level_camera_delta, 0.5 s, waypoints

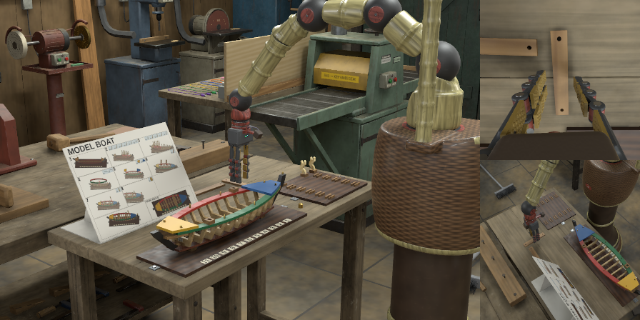R 1 796 2415, 0 100 0, 60 0 80, 44. Camera 828, 0 29 96, 100 0 0

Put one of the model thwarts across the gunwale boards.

R499517501501500501500
